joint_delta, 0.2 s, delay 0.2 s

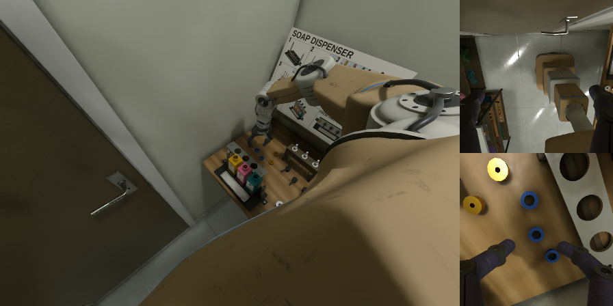R joints 67 46 -115 53 -47 10 45, 379 -497 905, 0 0 -100, 50 86 0, 52, tips 0 -35 145, 0 34 146. L joints 152 10 -138 83 -72 63 -124, 394 228 1414, 0 0 -100, 0 -100 0, 126, tips 0 75 146, 0 -74 147. Torso joints 725. Base. Head -40 55. Camera 71 -48 1584, 44 -37 -82, -64 -77 0

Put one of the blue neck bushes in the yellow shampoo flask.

R444437491377538552483487t500507500i500492500 B500500500
